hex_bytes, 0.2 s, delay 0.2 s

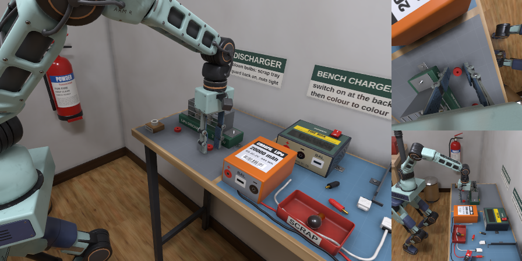R 59 393 613, 0 100 -1, -83 0 -56, 42. Base. Camera 417, 1 49 87, 100 -3 0

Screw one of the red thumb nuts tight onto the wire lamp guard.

800800800800800800E0A800800800
